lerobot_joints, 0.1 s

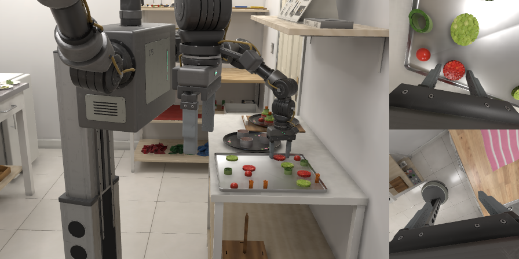R joints -9 131 13 111 -75 38 124, 386 -507 1302, 0 0 -100, 0 -100 0, 110. L joints 81 57 -113 82 -59 -1 52, 488 499 900, 0 0 -100, -90 -43 0, 60. Torso joints 872. Base. Camera 541 -1146 1521, -24 92 -30, 97 25 2
{"right_j1.pos": -9.0, "right_j2.pos": 130.8, "right_j3.pos": 13.2, "right_j4.pos": 110.6, "right_j5.pos": -74.6, "right_j6.pos": 37.6, "right_j7.pos": 124.1, "right_grip.pos": 100, "left_j1.pos": 80.6, "left_j2.pos": 56.7, "left_j3.pos": -112.9, "left_j4.pos": 81.8, "left_j5.pos": -58.8, "left_j6.pos": -1.0, "left_j7.pos": 51.6, "left_grip.pos": 54, "t1.pos": 871.6, "forward.pos": 0.0, "left.pos": 0.0, "turn_left.pos": 0.0}

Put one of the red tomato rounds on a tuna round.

{"right_j1.pos": -9.0, "right_j2.pos": 130.8, "right_j3.pos": 13.2, "right_j4.pos": 110.6, "right_j5.pos": -74.6, "right_j6.pos": 37.6, "right_j7.pos": 124.1, "right_grip.pos": 100, "left_j1.pos": 80.2, "left_j2.pos": 56.4, "left_j3.pos": -112.9, "left_j4.pos": 81.4, "left_j5.pos": -58.4, "left_j6.pos": -1.0, "left_j7.pos": 51.4, "left_grip.pos": 51, "t1.pos": 871.7, "forward.pos": 0.0, "left.pos": 0.0, "turn_left.pos": 0.0}
